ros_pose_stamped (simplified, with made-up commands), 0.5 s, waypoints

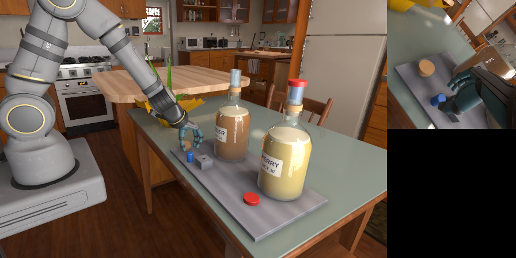R 474 -25 69, 0 0 -100, 99 11 0, 36, tips 13 15 105, 18 64 106, 3 64 105. Base. Camera 117 -607 423, 50 78 -39, 84 -54 -1
pose: {position: {x: 0.4736, y: -0.0249, z: 0.0693}, orientation: {x: -0.668, y: -0.744, z: 0.000, w: 0.001}}
gripper: {position: 0.0359}
thumb: {thumb_x: 0.0127, thumb_y: 0.0154, thumb_z: 0.1045}
index: {index_x: 0.0176, index_y: 0.0639, index_z: 0.1056}
middle: {middle_x: 0.0032, middle_y: 0.0638, middle_z: 0.1052}
base: {forward: 0.0000, left: 0.0000, turn_left: 0.000}

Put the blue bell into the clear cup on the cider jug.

pose: {position: {x: 0.4711, y: -0.0249, z: 0.0479}, orientation: {x: -0.668, y: -0.744, z: 0.000, w: 0.000}}
gripper: {position: 0.0358}
thumb: {thumb_x: 0.0126, thumb_y: 0.0148, thumb_z: 0.1044}
index: {index_x: 0.0175, index_y: 0.0639, index_z: 0.1056}
middle: {middle_x: 0.0033, middle_y: 0.0637, middle_z: 0.1051}
base: {forward: -0.0006, left: -0.0001, turn_left: 0.000}
